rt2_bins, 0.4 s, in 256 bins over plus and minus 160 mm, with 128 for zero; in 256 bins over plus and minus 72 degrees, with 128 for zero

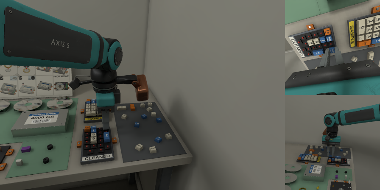R 577 167 36, 0 0 -100, 64 77 0, 16. Camera 255 -191 379, 74 51 -45, 60 -80 7

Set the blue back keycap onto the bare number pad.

0 128 128 126 128 128 128 254
